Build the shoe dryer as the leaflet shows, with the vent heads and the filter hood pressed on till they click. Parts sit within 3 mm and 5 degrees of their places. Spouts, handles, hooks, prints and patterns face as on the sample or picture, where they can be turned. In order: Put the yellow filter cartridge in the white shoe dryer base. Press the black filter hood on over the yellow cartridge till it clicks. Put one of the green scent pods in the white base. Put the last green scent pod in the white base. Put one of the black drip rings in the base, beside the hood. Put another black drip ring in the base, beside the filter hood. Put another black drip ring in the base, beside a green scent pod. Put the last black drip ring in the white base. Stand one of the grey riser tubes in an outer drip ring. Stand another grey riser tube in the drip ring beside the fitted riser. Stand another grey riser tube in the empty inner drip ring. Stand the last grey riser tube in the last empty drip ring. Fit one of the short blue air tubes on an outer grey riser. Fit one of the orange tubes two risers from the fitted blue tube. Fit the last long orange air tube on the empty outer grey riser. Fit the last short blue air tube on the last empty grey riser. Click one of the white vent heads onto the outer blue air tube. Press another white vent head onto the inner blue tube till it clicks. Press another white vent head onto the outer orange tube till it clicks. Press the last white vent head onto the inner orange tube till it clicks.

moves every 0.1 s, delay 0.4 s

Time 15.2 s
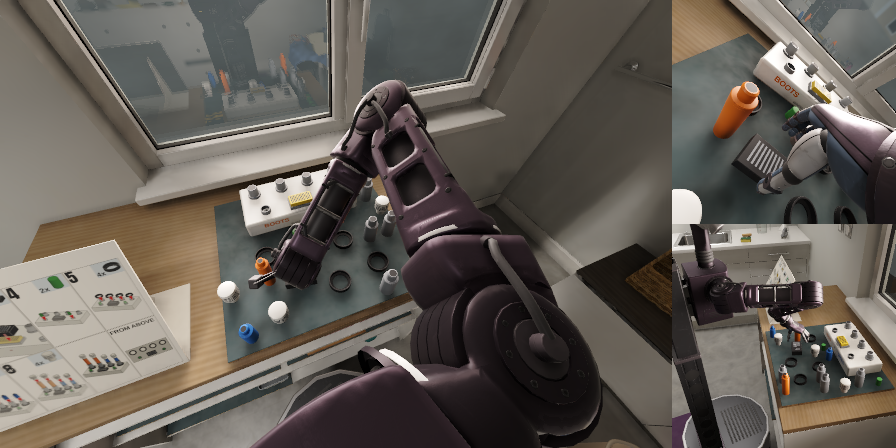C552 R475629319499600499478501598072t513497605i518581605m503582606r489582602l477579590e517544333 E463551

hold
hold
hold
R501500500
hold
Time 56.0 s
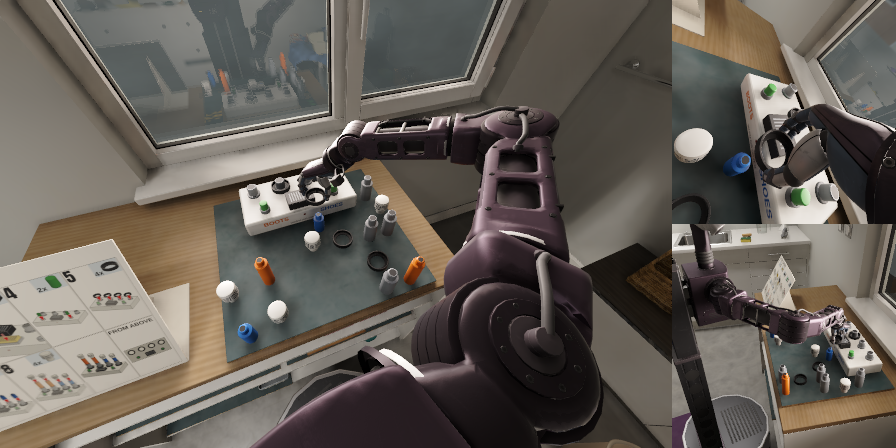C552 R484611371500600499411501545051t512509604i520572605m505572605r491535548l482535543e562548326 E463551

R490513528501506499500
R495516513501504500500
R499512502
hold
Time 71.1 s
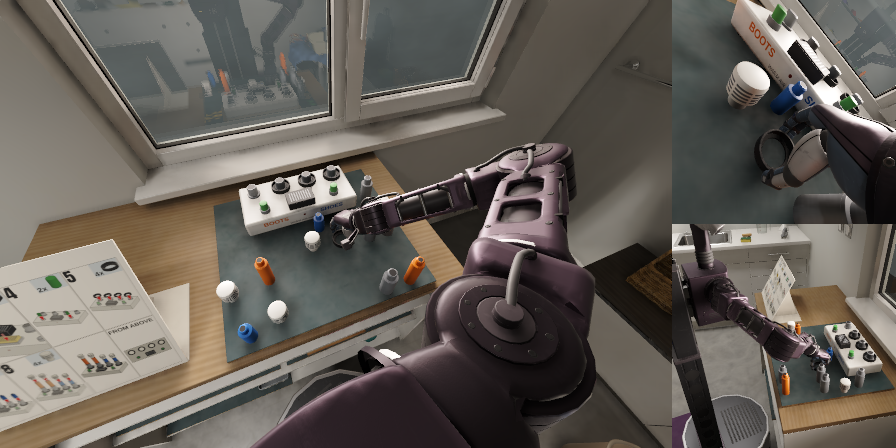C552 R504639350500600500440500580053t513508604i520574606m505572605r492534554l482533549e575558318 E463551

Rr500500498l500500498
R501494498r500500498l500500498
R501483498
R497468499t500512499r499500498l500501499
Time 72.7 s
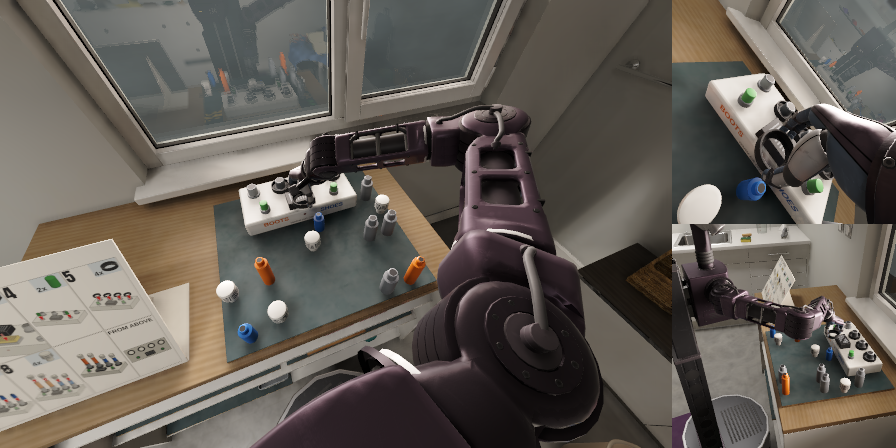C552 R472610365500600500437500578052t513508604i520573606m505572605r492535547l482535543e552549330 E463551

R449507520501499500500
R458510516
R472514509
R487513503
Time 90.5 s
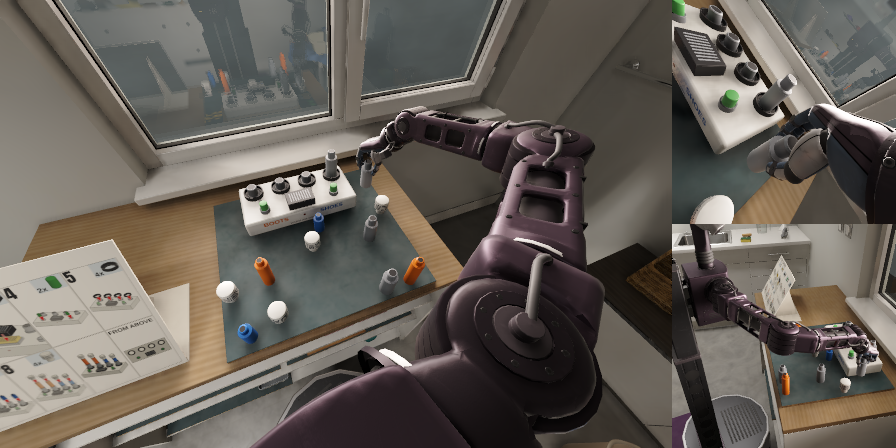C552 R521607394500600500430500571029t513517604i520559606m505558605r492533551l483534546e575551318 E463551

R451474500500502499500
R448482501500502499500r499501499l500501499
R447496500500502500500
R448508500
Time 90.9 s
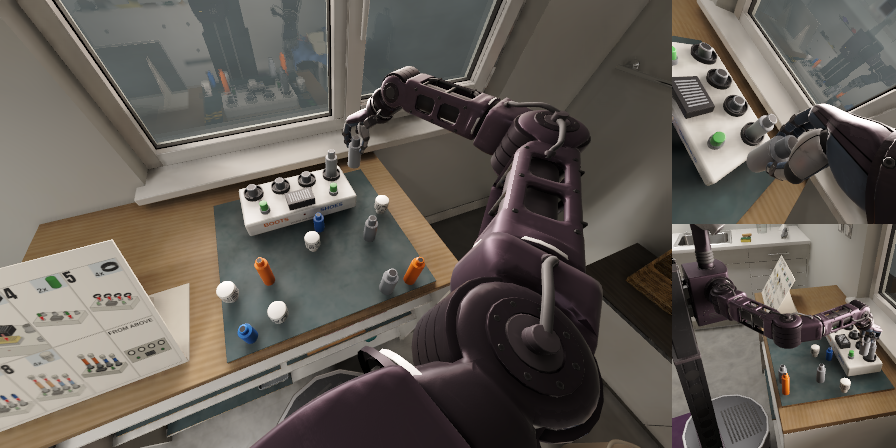C552 R507591394500600500431500573029t513517604i520559605m505558605r492533549l482534544e568546323 E463551

R453520500500501500500
R462531499500502500500t501520495i499489497m500491497r500501499
R475534497t501523493i499487496m500490496
R487531496t502526492i498486496m500488496r500501499
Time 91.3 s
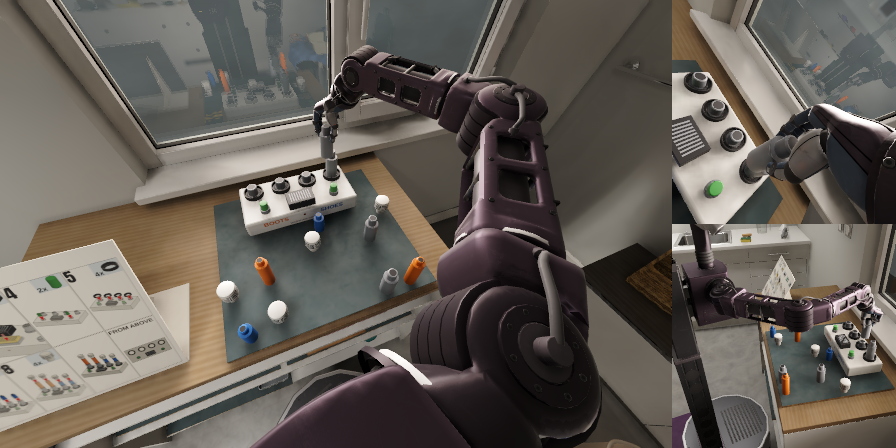C552 R484589396500600500433500574029t513517604i520559605m505558605r491534548l482535543e553542329 E463551

R496520495t502524493i498487497m500489496r500501499
R499509495t502519495i498490498m500492497e482508504
R500502495
Rr500501500l500501500
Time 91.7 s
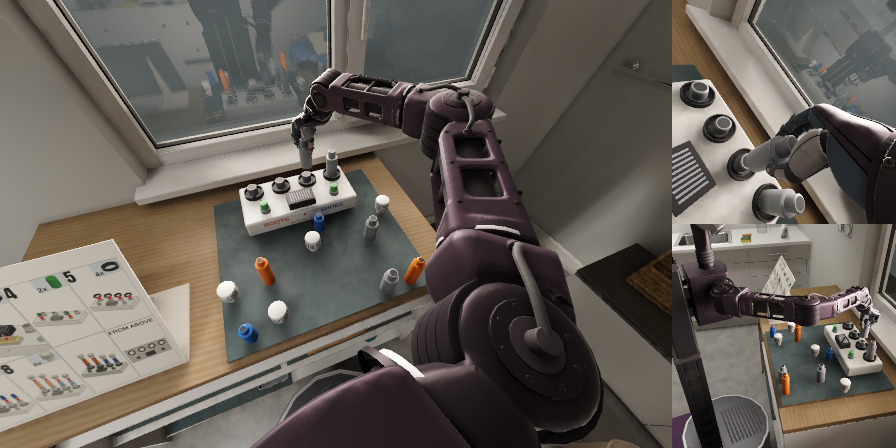C552 R476600397500600499434501575028t512517604i520558605m505558605r491535547l482535543e543547332 E463551

hold
R501500495
R501501494501500500500
R502502493502500500500
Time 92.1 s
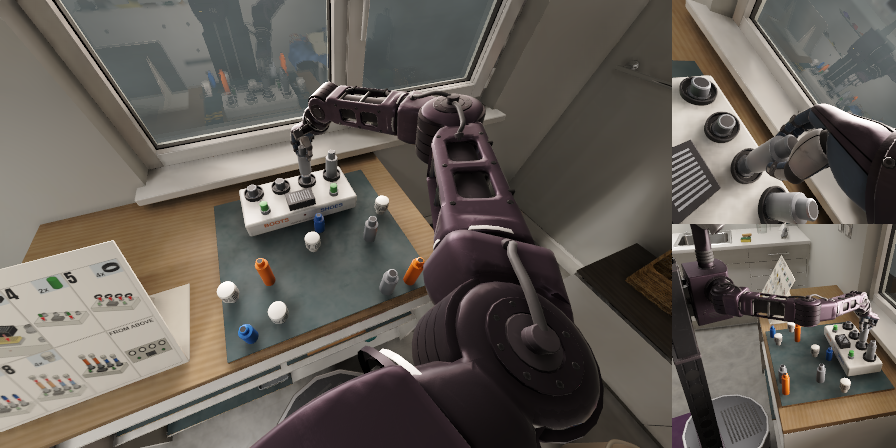C552 R475603397500600500434500575029t512517604i520559606m505558605r492536547l482535543e543547332 E463551

R502505494502500500500
R501508495
R500511495
R500513495
R501515495
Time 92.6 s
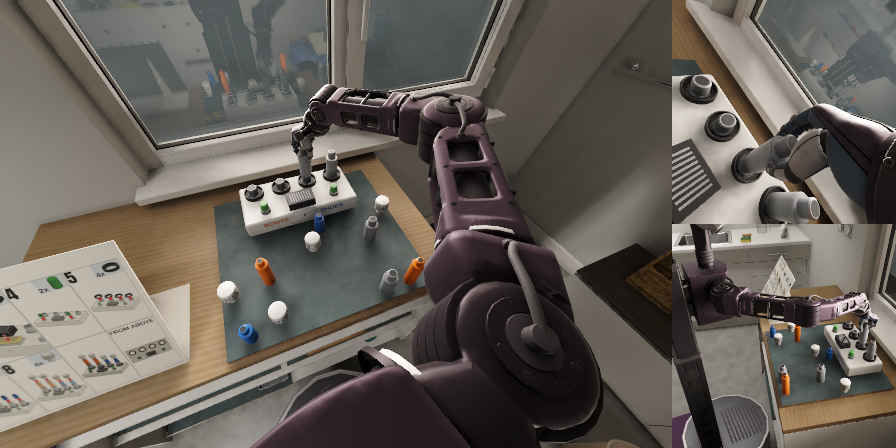C552 R475604397499600501434499575029t512517604i520559606m505558605r492536547l482536543e544548332 E463551

R501518495t501520495i499488497m500491497
R501520495t501523493i499487496m500489496
R501518496t502525492i498486496m500488496
R501510495t502527492i498486496
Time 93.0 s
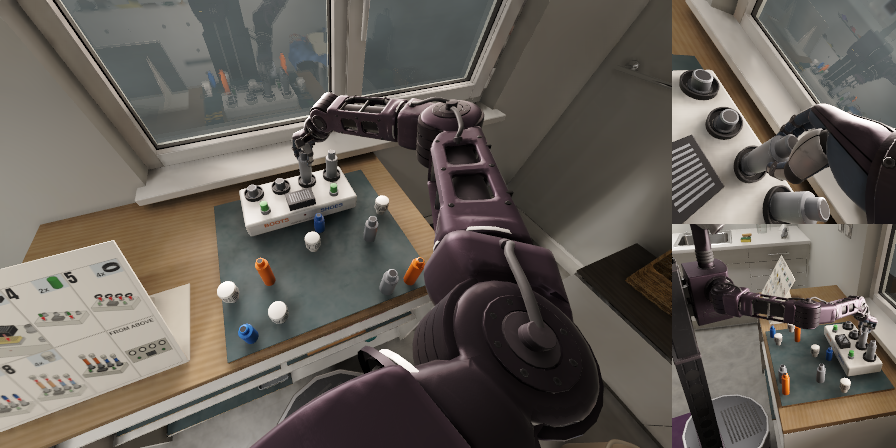C552 R475608397499600502434498575029t512517604i520559606m505558605r492536547l482536543e543550333 E463551

R501502494t503527492m499488496
hold
hold
R501501495t503521494i498489497m500491497
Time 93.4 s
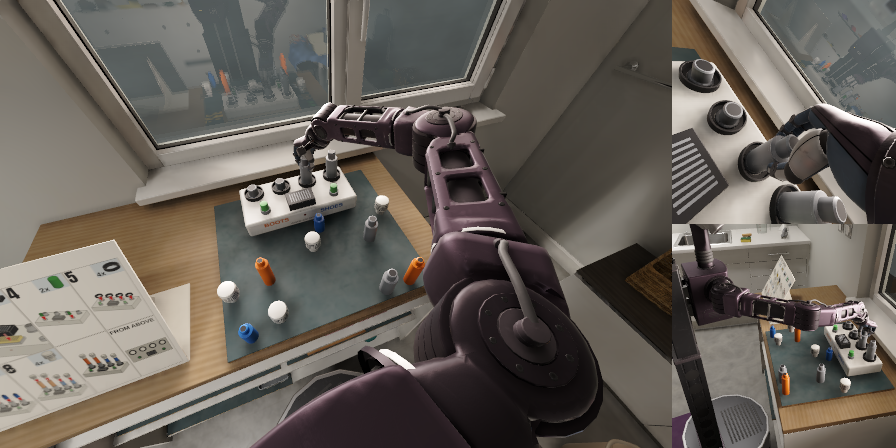C552 R475613398499600502434498575028t511517604i520558605m506558604r492536547l482536543e542552333 E463551

R501500495t501507499i499496499m500497499
Rt500499500i500501500m500501500
R501499495t500497500i500503500m500503500
Rt500496500i500505500m500505500
R500496495t501485500i500517500m500517500r500498502l500498502
R500486495t501488500i500515500m500514500r500499503l500499502
R501475493t501492500i500509500m500510500r500498506l500499503
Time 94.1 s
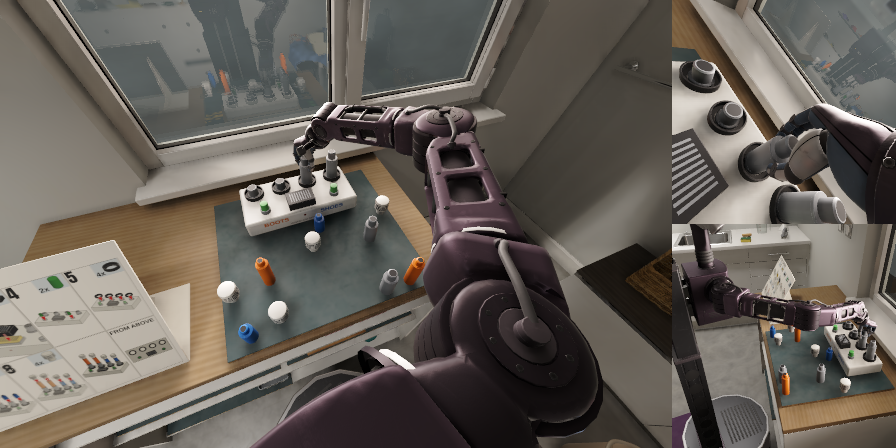C552 R475613397499600502434498575031t511515604i520560605m505559605r492536547l482536543e542552332 E463551

R510467486t501499500
R520467477500499500500r500500502l501498503
R531478467r500500502l501498503e530491491
R539492461l501499503
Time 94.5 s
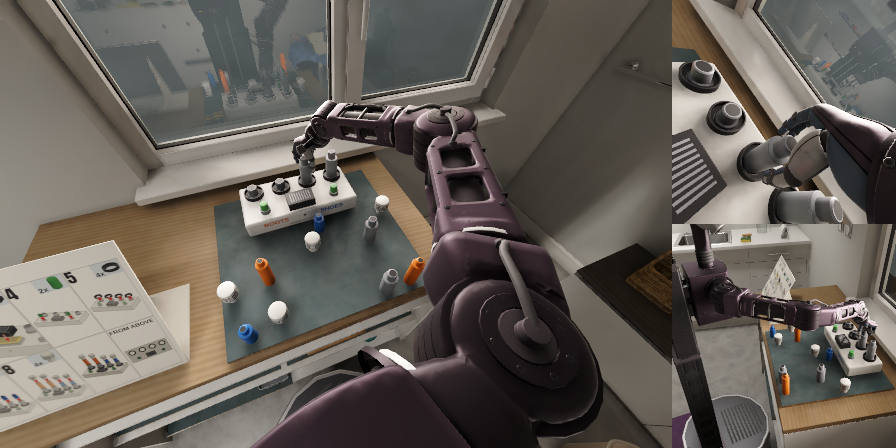C552 R475610397499600502434498575058t512503605i520575606m506574605r492535549l481534545e543550332 E463551

R543504458499498499500
R544510457r500500502
R543514457499497499500r500500501
R543516457
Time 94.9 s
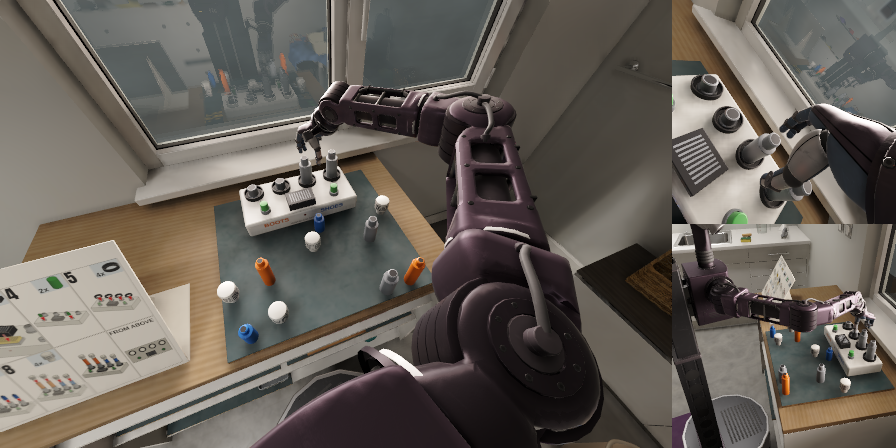C552 R484598389499600502434498575059t513503605i520575606m506575605r492534554l482532548e559545327 E463551

R542518458498498499500
R541520458498498499500
R539521460
R537522463499498500500
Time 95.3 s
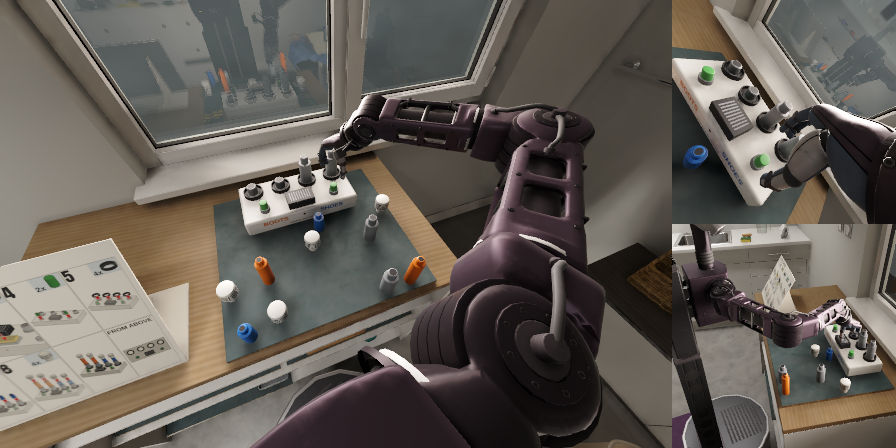C552 R501601374499600502432498573059t513503605i520575606m506575605r492534555l482533550e578548316 E463551

R528521471
R518518480
R508511490
R502505495
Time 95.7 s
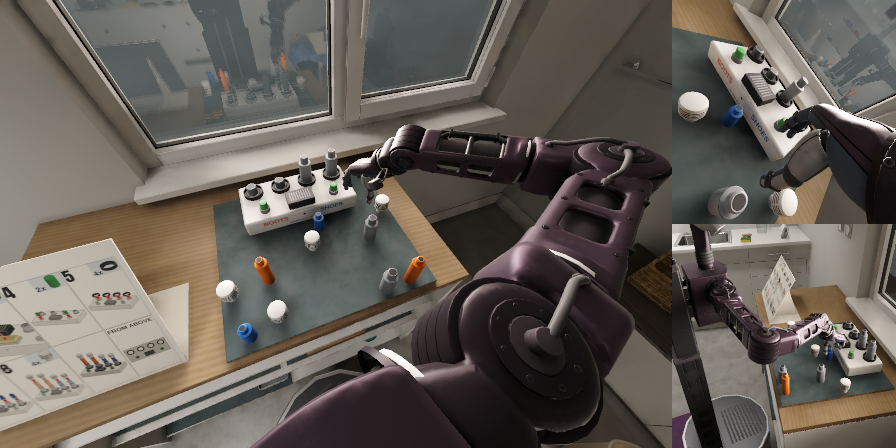C552 R518610358500600501430499571059t513503605i520575606m506575605r492534555l482533550e592551302 E463551

hold
hold
hold
hold
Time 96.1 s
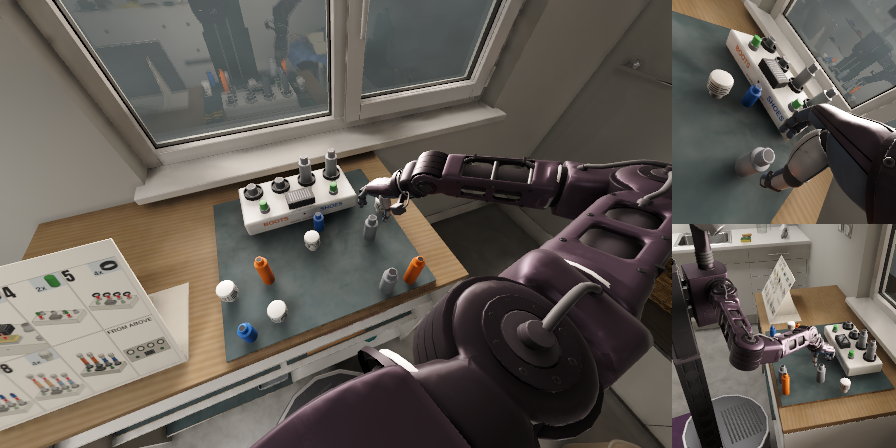C552 R524614353500600501429499571059t513503605i520575606m506575605r492534555l482533550e595552297 E463551

hold
R499501497
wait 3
R499508497t500505500i500496500m500495500
R499517498
R499525498i500496500m500495500
R499528498t500504500i500496500m500495500
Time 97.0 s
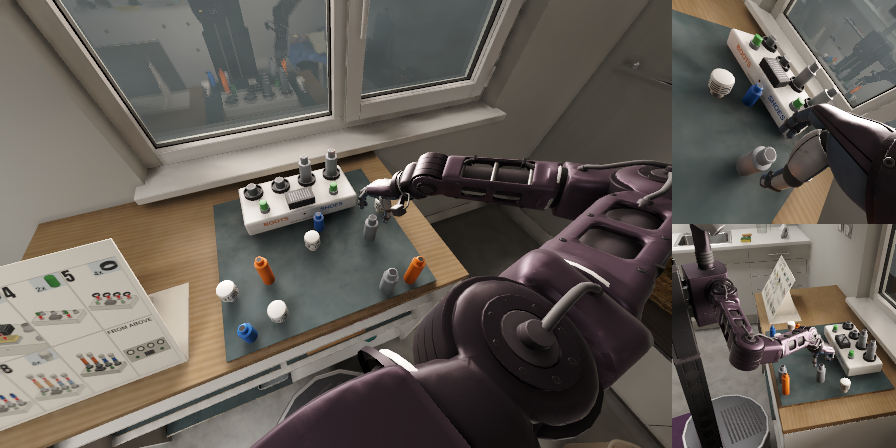C552 R523615353500600500429500571059t513503605i520575606m506575605r492534555l482533550e595552297 E463551

R499524497t500504500i500496500m500495500
R500517496t500504500i500495500m500495500
R500509496t500504500i500495500m500495500
Rt500504500i500495500m500495500
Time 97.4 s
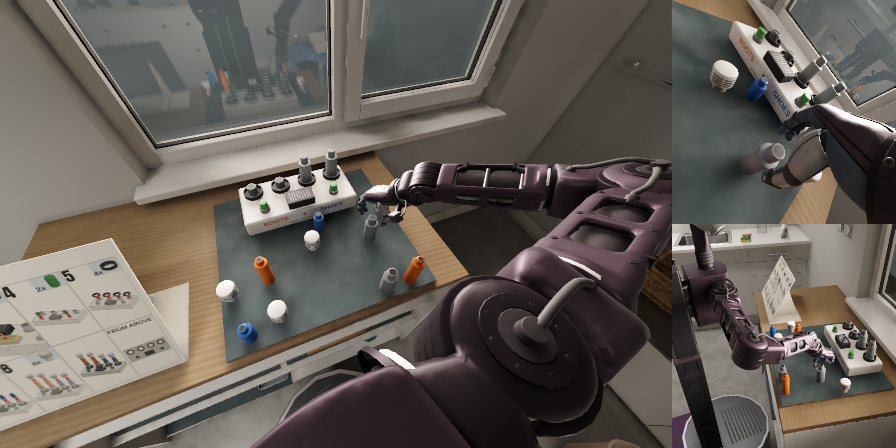C552 R523623353500600500429500571049t513508605i520570606m505569605r492534555l482533550e593552300 E463551

Rt500504500i500494500m500495500
R499501497t500504500i500494500m500495500
Rt500504500i500494500m500495500
Rt499500500i500494500m500501500
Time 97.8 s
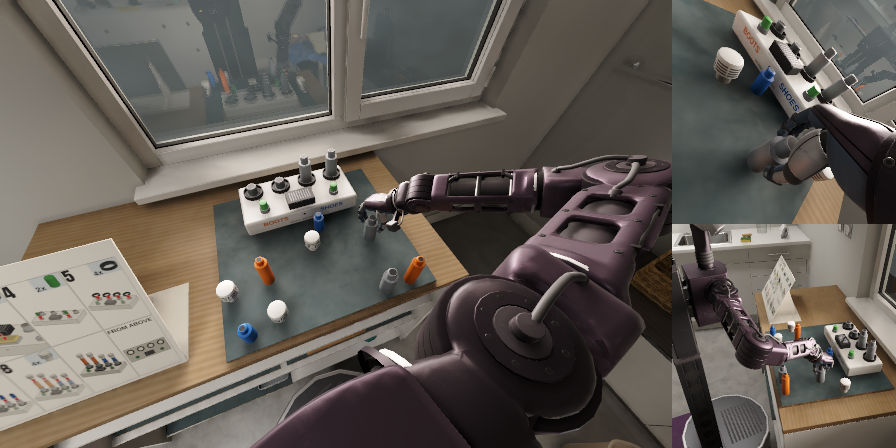C552 R523627353500600500429500571038t513513605i520564606m505563605r492534555l482533550e592552301 E463551

Rt500506499i499497499m500498499
R498495498t501517497i499493498m500493498r500500498l500501499
R496485499t502522495i498491497m499491497l500500498
R488475504t502517496i499492498m499493498r500500497
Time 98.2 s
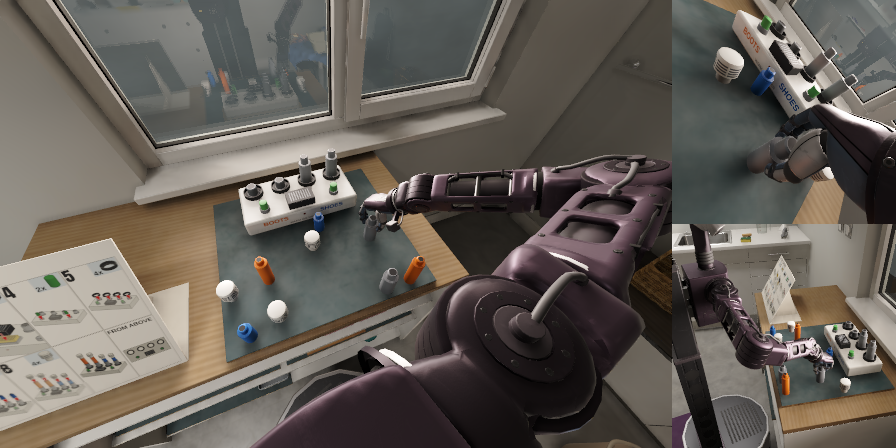C552 R523627353500600500429500571032t513515605i521558606m505559605r492534555l482533550e592552301 E463551

R475469510t502519495i499491497m500492497l501500498
R463468517500501500500r500500498l501500498
R456470521i498490497m500491497r500500498e463494543
R453473522500502500500r500500498l500500498e457491545
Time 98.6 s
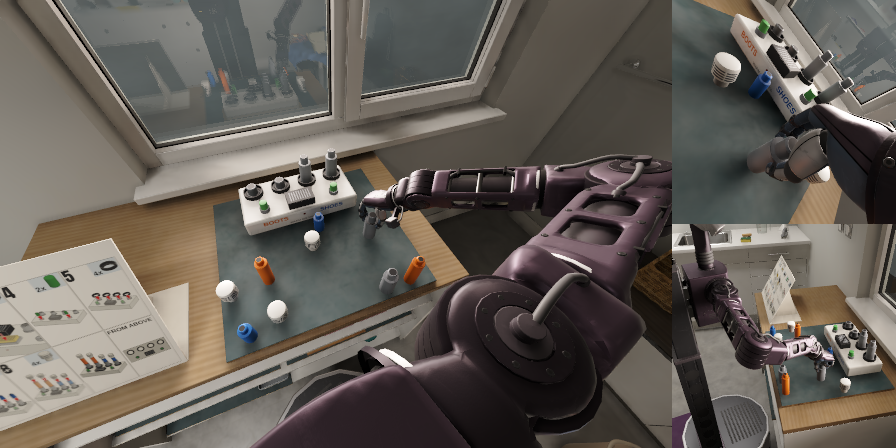C552 R521622354500600501429499571029t513517605i520558605m505559605r492534553l482533548e592552301 E463551

R452476522
R452478522500502499500t502520495i499489498r500500498l500500498
R451479523r500500498l500501498e444488536
R451481523500502500500i499489497
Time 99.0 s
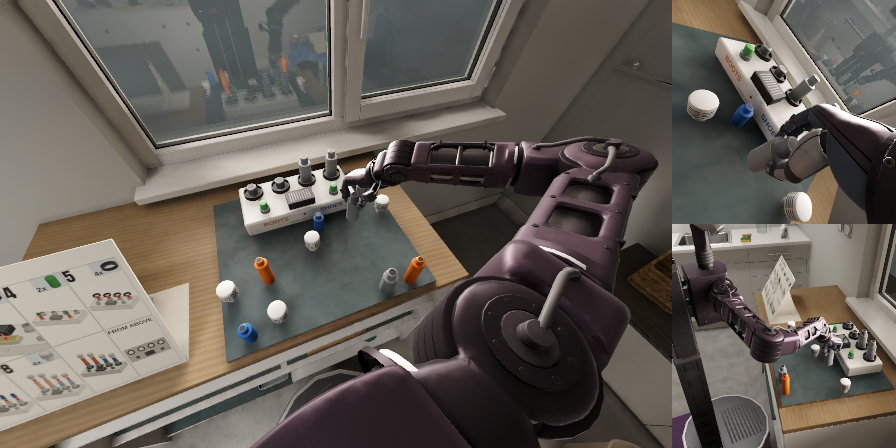C552 R506611363500600500430500572029t513517604i520558605m505559605r492534551l483533546e582551312 E463551

R451483524t502521494m500490497r500501499
R450486524501502500500t502524493i498487496m500489496l500501499
R449489523t502526491m500488495
R450494522500501500500r499501499
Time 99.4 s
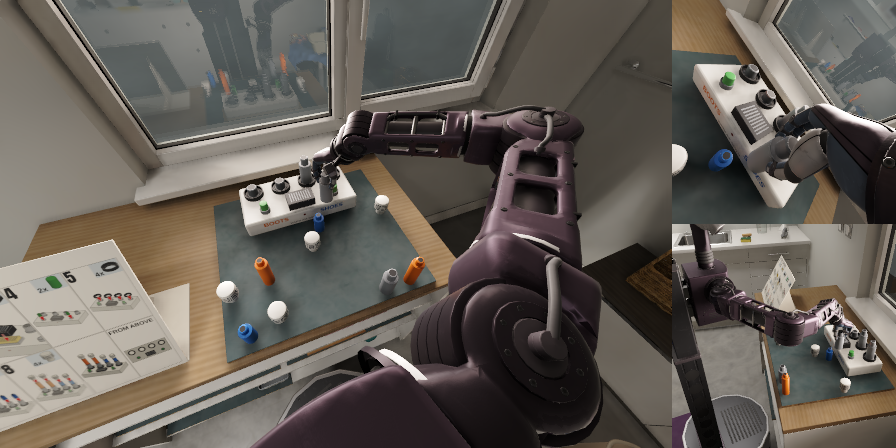C552 R485601374500600500432501574029t513517604i521558605m505559605r492534548l482534543e565545325 E463551

R452501522500501500500t503525492i497486496l500501500
R462509517
R476516509
R491516502
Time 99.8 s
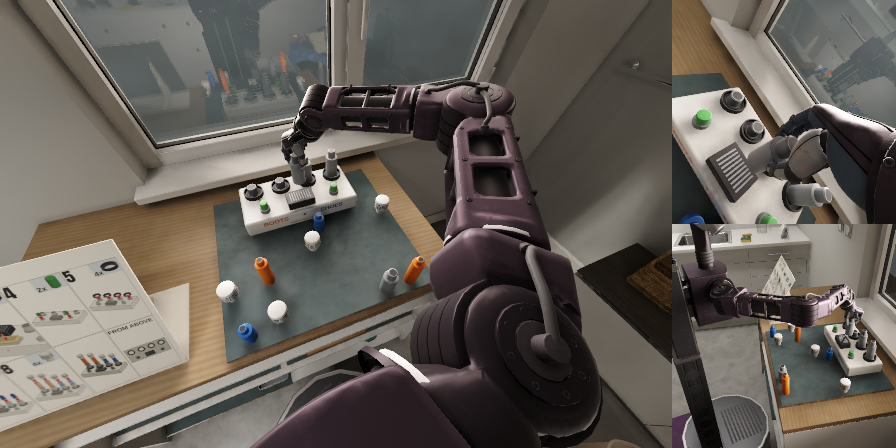C552 R467597383501600499433501575028t513518604i521558605m505558605r492535548l482535543e544543332 E463551

R499510498
hold
hold
hold
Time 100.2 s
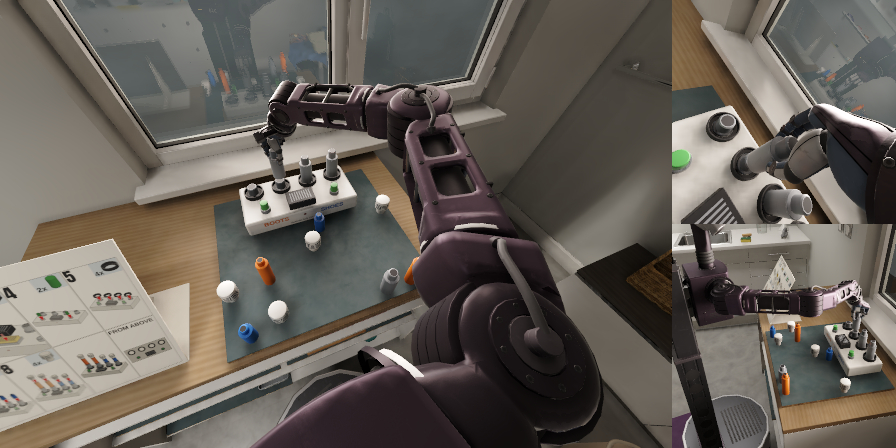C552 R456602389501600499434501575028t513517604i520558605m505558605r491535547l482535543e530546333 E463551

hold
hold
R502499496
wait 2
Rt501526492r500501499
R501500496
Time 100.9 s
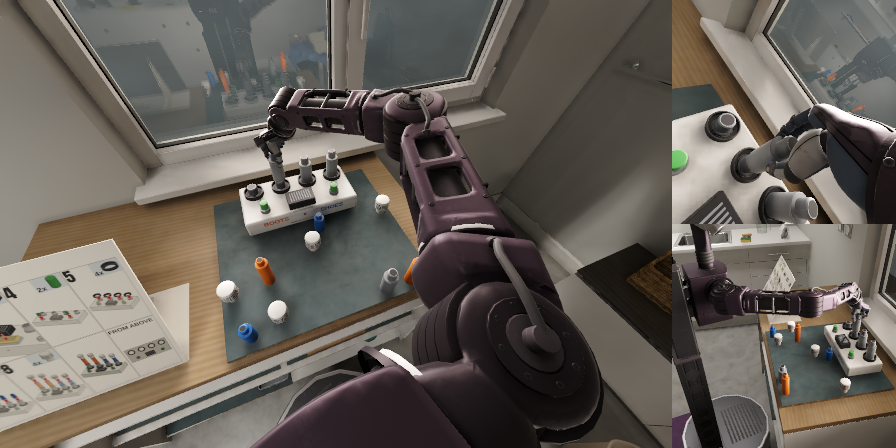C552 R456603389500600500434501575028t513517604i520558605m505558605r491535547l482535543e529546333 E463551

Re485505499
hold
hold
R499500493501500501500
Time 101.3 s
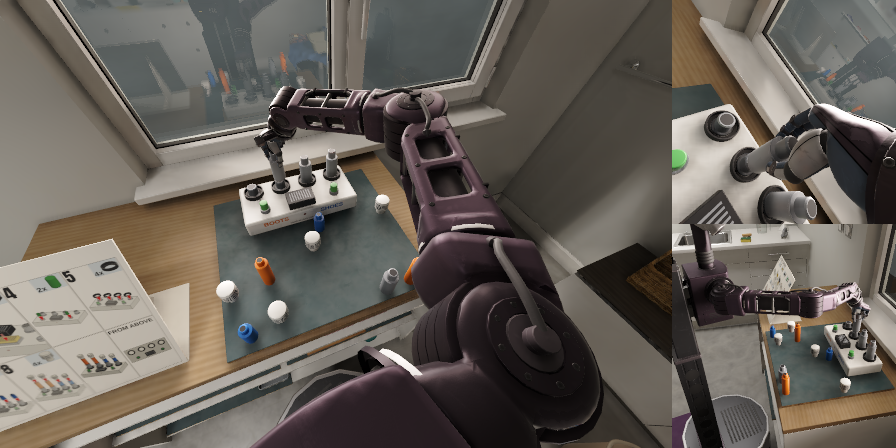C552 R456602390501600500434501575028t513518604i520558605m505558605r491536547l482535543e530546333 E463551

R499503492
R500506492
R500508494
R501511495
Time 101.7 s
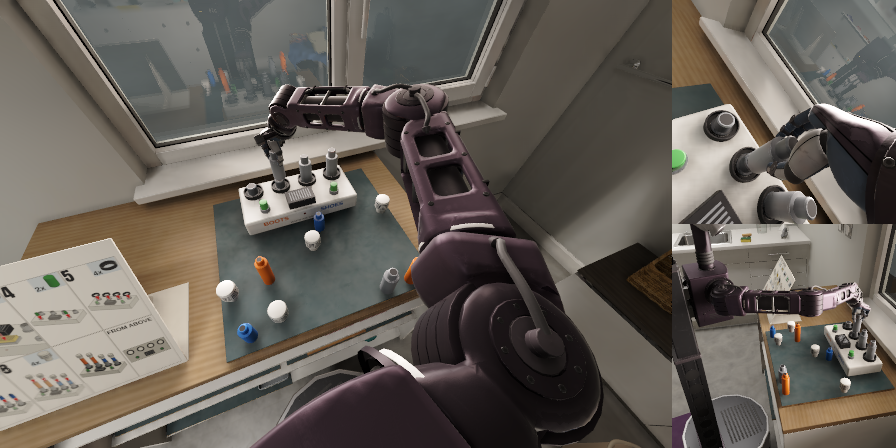C552 R456602390500600500434500575028t512518604i520558605m505558605r491536547l482535543e529545333 E463551

R501514495
R501516495
R501518495
R502519496
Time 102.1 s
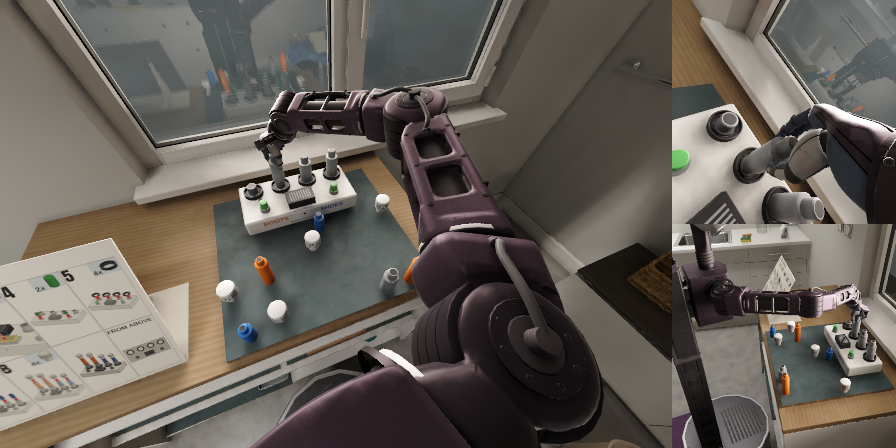C552 R455605389499600500434499575028t512518604i520558605m505558605r491536547l482535543e529546333 E463551

R502516497
R502509496
R501503494
R501502494
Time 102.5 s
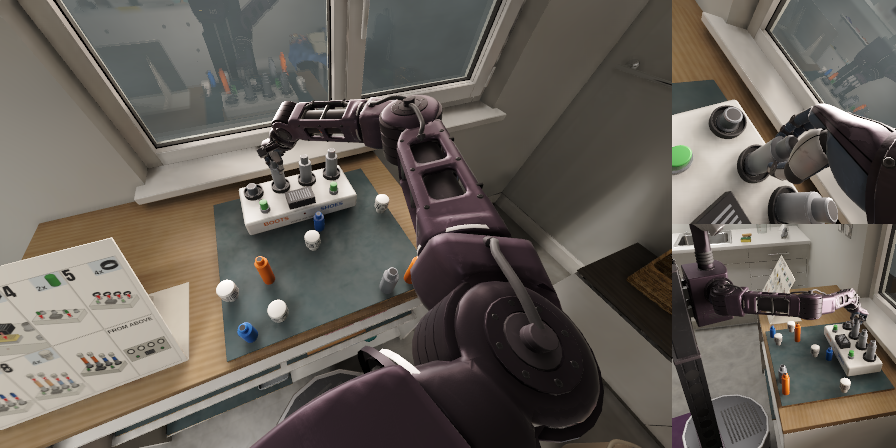C552 R455610390499600501434499575028t512518604i520558605m505558604r491536547l482535543e528549334 E463551

hold
hold
R501501495t502513497i499493498m500494498
R501500495t500499500i500499500m500499500
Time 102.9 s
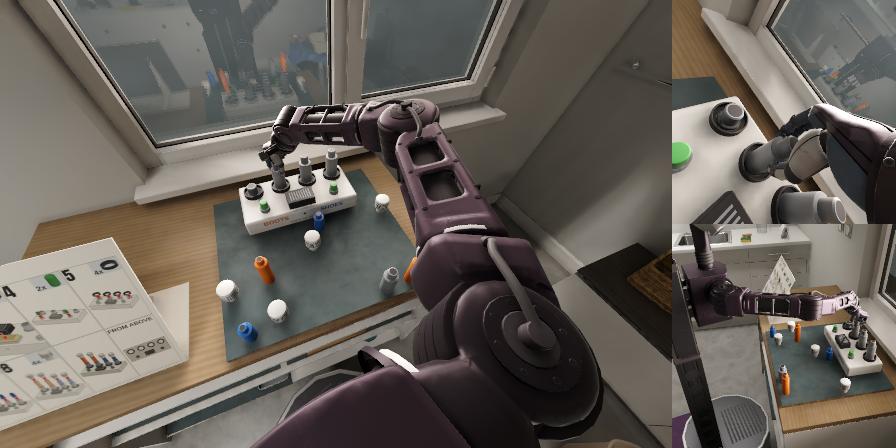C552 R455611390499600501434499575028t512518604i520558605m505558604r491536547l482535543e528550334 E463551

Rt500498500i500502500m500502500
R501499495t500496500i500504500m500504500
Rt500491500i500511500m500511500r500500501l500500501
R501496495t501486500i500517500m500516501r500497503l500498504
R500485495t501490500i500512500m500511501r500498505l500499503
R502474493501500500500t501496500r500499503l501498504
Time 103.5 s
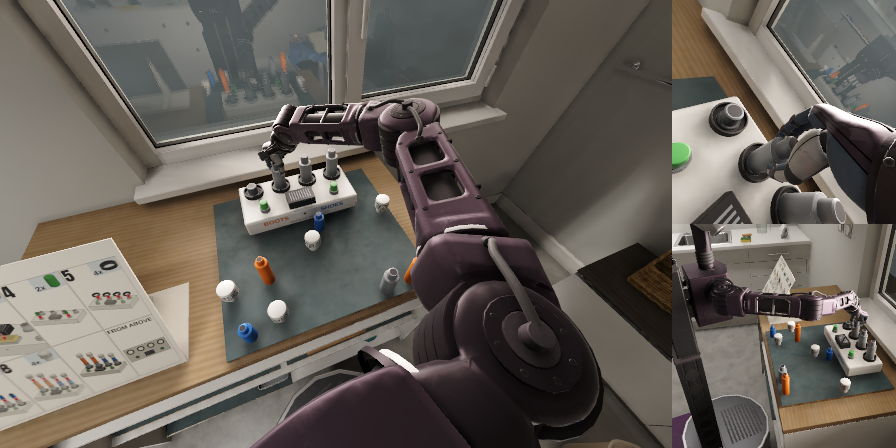C552 R455611389499600500434499575033t512515604i520560605m505560605r491536547l482535543e529549333 E463551

R512468484501498500500r500500502l500500502
R523470473500495500500r500501503e525487498
R534479463500493499500l500500501
R540490456500492499500r500500503l500500501
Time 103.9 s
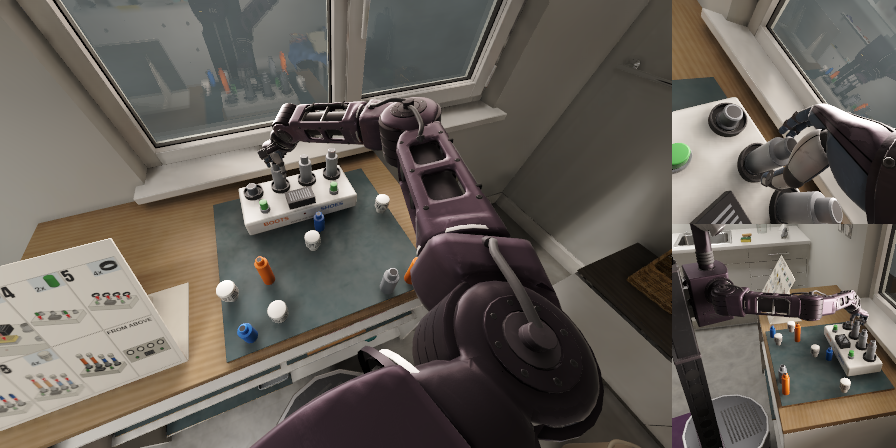C552 R455608389499600500434499575059t513503604i520575605m505574606r491534551l481534546e530547333 E463551

R543500453500490499500
R544504452499488500500l501500501
R544506452499486499500
R544508452499484499500
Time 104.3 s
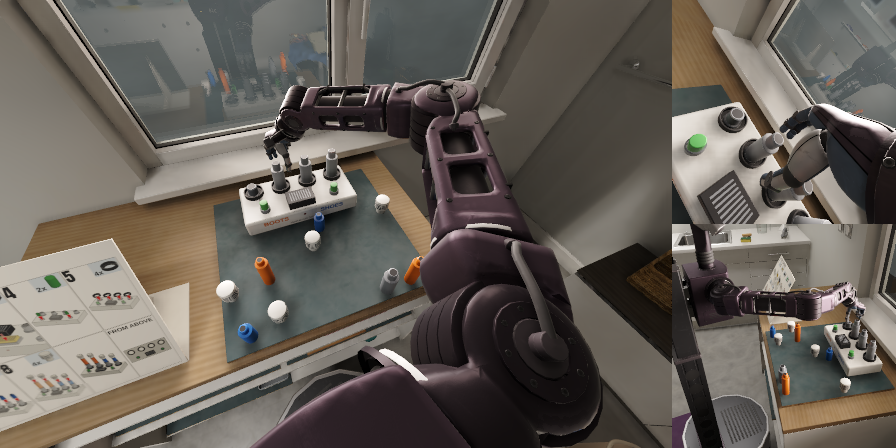C552 R465598380499600502429498571059t513503604i520575605m505575606r491535554l481534548e547543331 E463551

R543510452499483499500
R543511452499482499500l500499501
R543511452499482499500
R543512453499482499500
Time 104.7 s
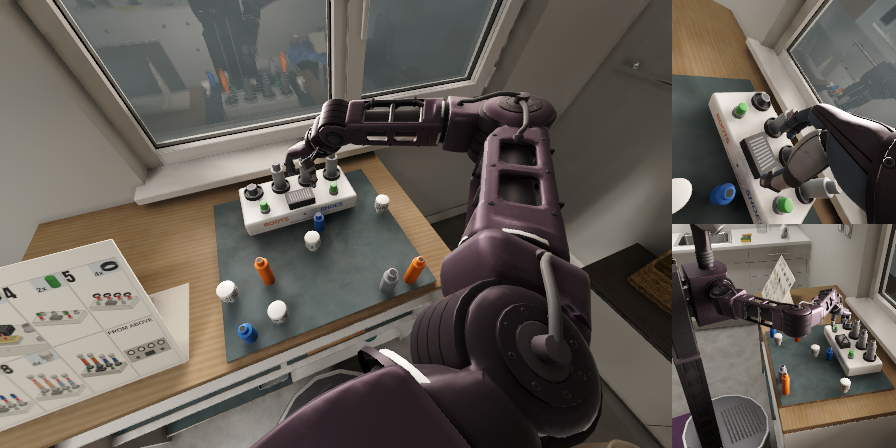C552 R482599363499600502419498558059t513503604i520575605m505575606r492534555l482534549e568546323 E463551

R543513453499484499500
R543514453499485499500e528510461
R543515453499487500500
R543515453499488500500
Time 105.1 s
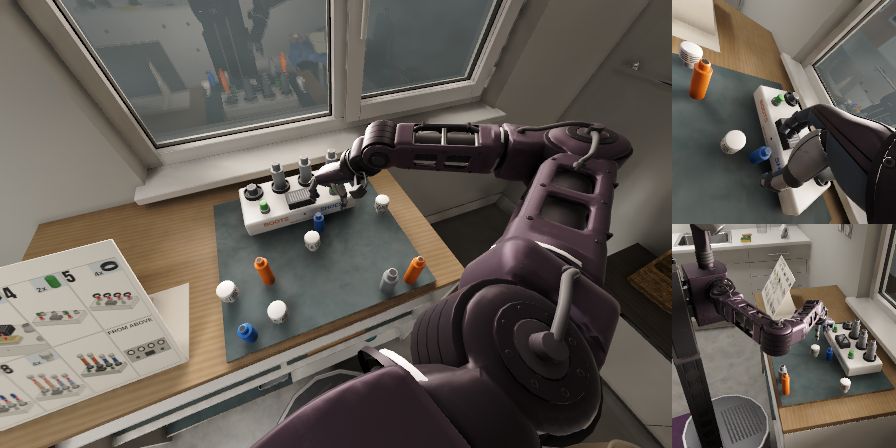C552 R499602346499600502407498538059t513503604i520575605m505575606r492534555l482533550e586550309 E463551

R542517454499491499500
R539517458499493499500e515504458
R530517467499495500500
R520515477499496500500
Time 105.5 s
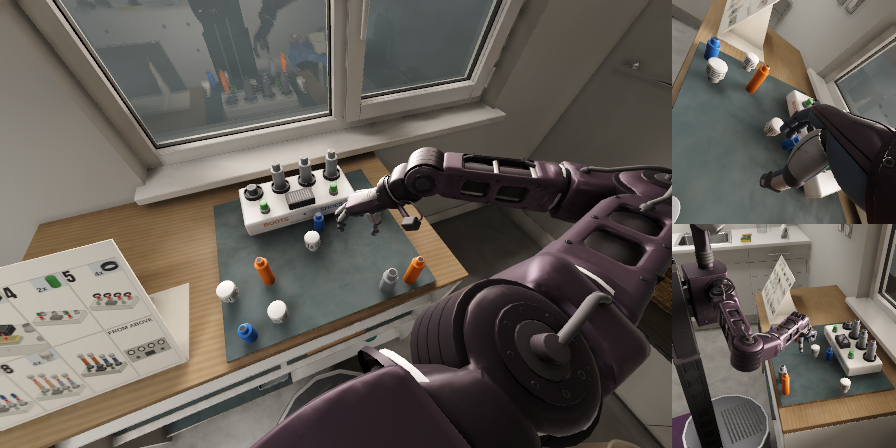C552 R515608329499600502402499519059t513503604i520575605m505575606r492534555l482533550e600554288 E463551

R510510488
R504505495
hold
hold
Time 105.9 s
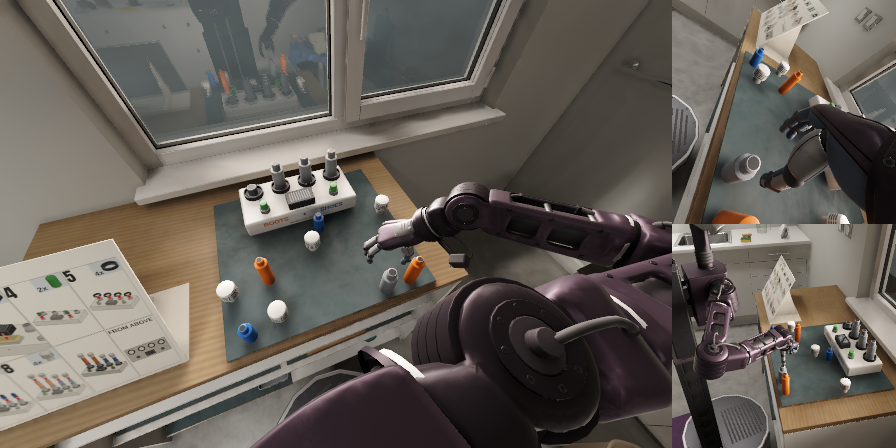C552 R529614315499600501401499511059t513503604i520575605m505575606r492534555l482533550e605555270 E463551

hold
hold
hold
hold
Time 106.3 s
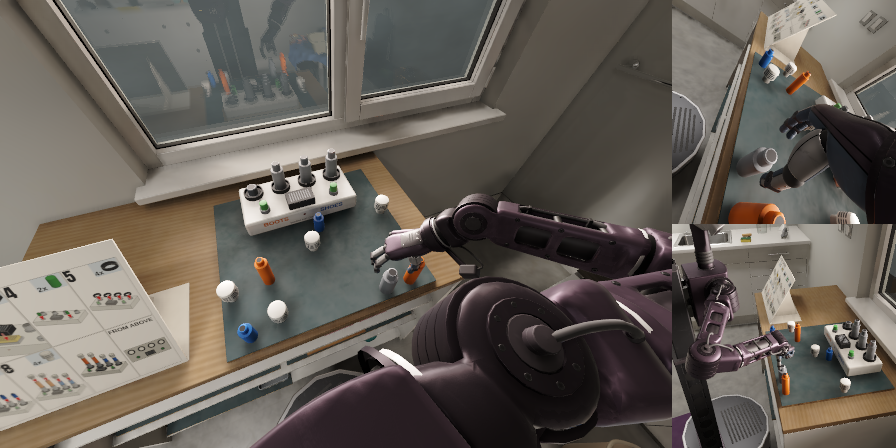C552 R531616313500600501400499509059t513503604i520575605m505575606r492534555l482533550e605555269 E463551

R499501497
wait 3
R501507499t500505500i500495500m500495500
R501515499500499500500
R501523499t500505500i500495500m500495500
R501526498t500505500i500495500m500495500
R501523498t500505500i500495500m500495500e493506524
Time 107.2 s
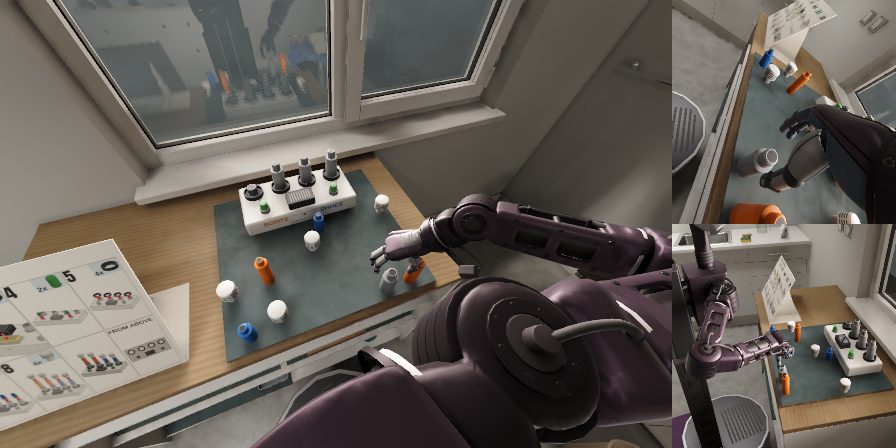C552 R530616313499600501400499509059t513503604i520575605m505574606r492534555l482533550e605555270 E463551

R500516498t500505500i500495500m500495500
R499508498t499504500i500495500m500494500
Rt499504500i500495500m500494500
Rt500504500i500495500m500494500
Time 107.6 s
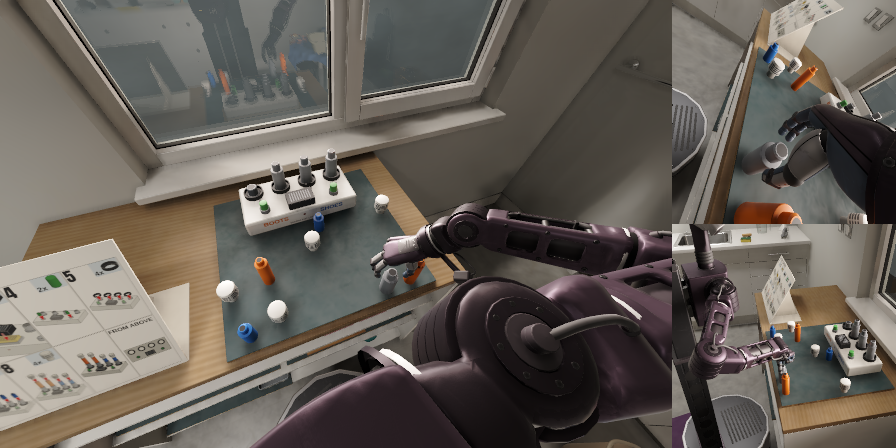C552 R531624314499600500400499508046t513510604i520568605m505568606r492534555l482533550e604555273 E463551

Rt500504500i500495500m500494500
Rt500501500i500495500m500494500
Ri500499500m500498499
Rt501512498i499496499m500495498r500500499l500500499
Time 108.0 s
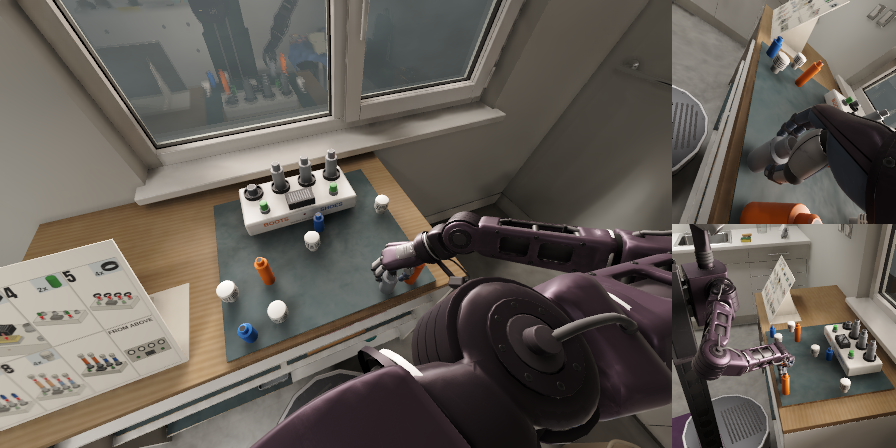C552 R531627314500600500400500508034t512515604i520562605m505561606r492534555l482533550e604556274 E463551

R499495498t502524494i499492497m500492496r500500497l501500498
R496485500500501500500t503529491i498488496m500488495
R486477507500502500500l501501498
R472474517500503500500i498485496m500486494r500500498l501500498
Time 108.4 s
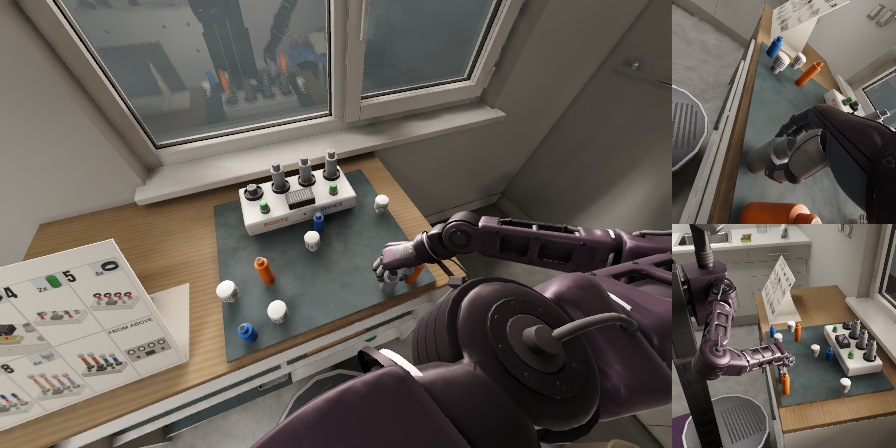C552 R531627314500600500400500508031t513515605i520559606m505557606r492534555l482533550e604556274 E463551

R461476526500504500500r500500498l500500498
R455479530500505500500t502526491r500500498l500500498
R454482530500507500500
R453484529500508500500i499486496r500500498l500500498
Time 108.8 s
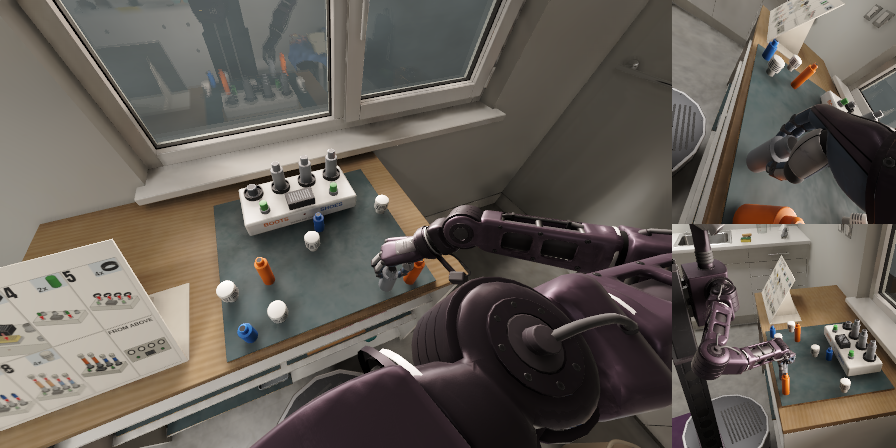C552 R528621316500600500401500510028t513518604i520559605m505557605r492534552l483533547e603555279 E463551

R453485529500509500500
R452486531500510500500
R452488531500511500500m499486495r500501498l500501499e451486549
R452489531500512501500e447485544
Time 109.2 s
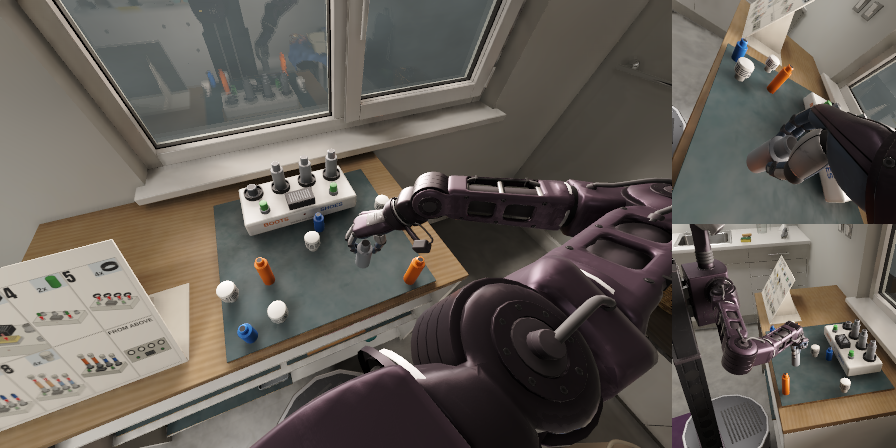C552 R511613328500600500402500518028t513518604i520559605m506557605r492534550l482533545e593553300 E463551

R453489531500512501500e445485539
R453490531501512500500
R453490531501512500500
R453491531500512500500
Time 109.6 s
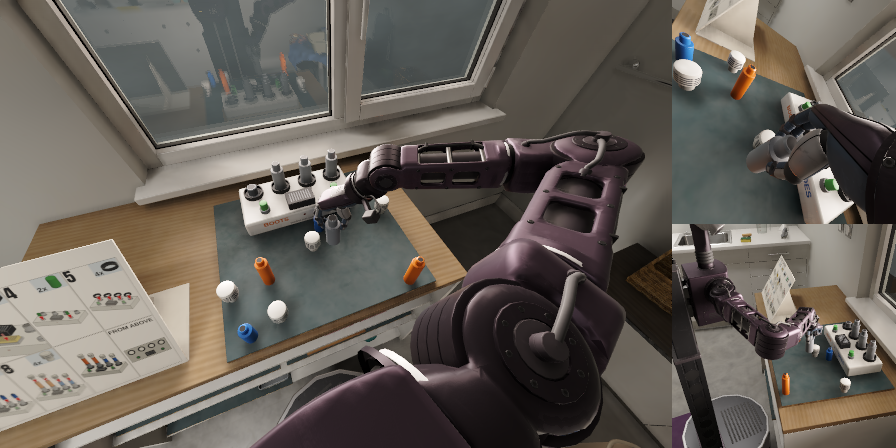C552 R492608341500600500405500531028t513518604i521559605m505557605r492534548l482534544e576548317 E463551

R453492531500511500500
R453494531500510500500e437496517
R453495530501509500500
R453495531501508500500
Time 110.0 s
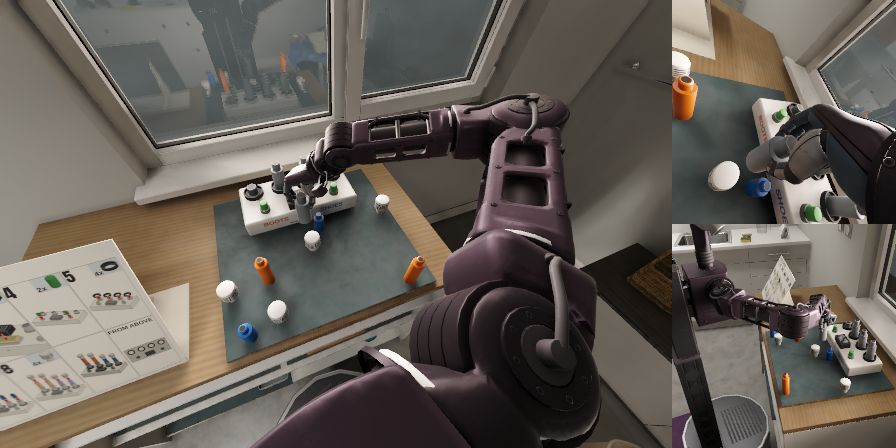C552 R473603355500600500411500546028t513518604i521559605m505557606r492535547l482534543e557543328 E463551

R454497530501506500500
R456499530500505500500
R465503524500504500500
R478509514501503500500
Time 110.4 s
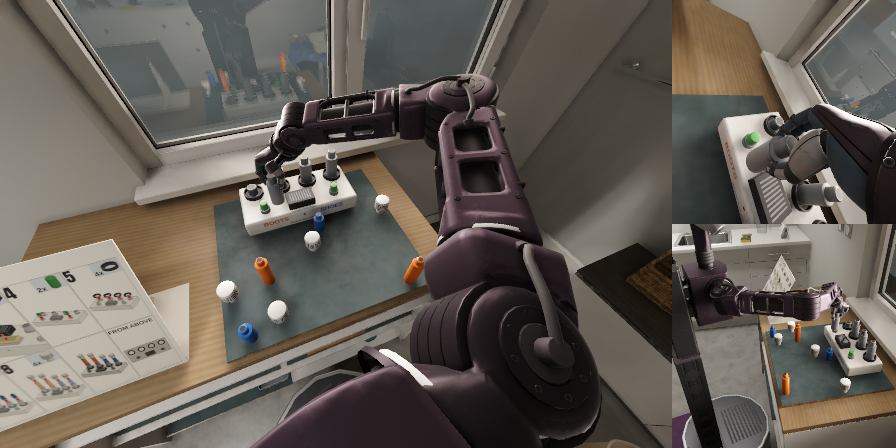C552 R454600368500600500418500557028t513518604i521559605m505557606r492535547l482534543e535540333 E463551

R490511505501502500500
hold
R502502497
hold
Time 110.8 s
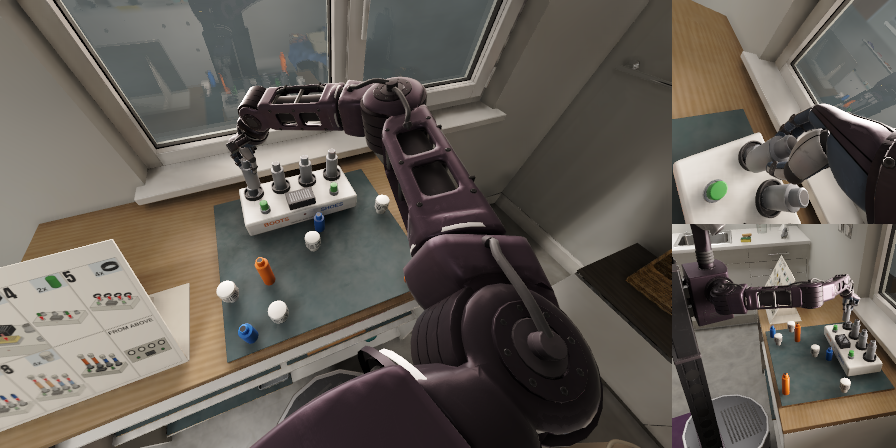C552 R437600380501600499422501562028t513518604i521559605m505557606r492535547l482534543e516544332 E463551

R502500495501500500500
hold
hold
R502500496502500501500
